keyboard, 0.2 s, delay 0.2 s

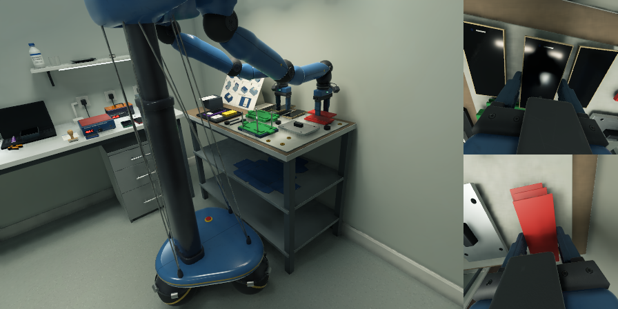R 438 449 1330, 0 100 0, 81 0 58, 57. L 271 466 1549, 0 100 0, 58 0 -82, 69. Base. Camera 1296, -4 44 90, 100 10 0

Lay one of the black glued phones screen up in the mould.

R> d1 r18 x12 L> a1 r17 x12
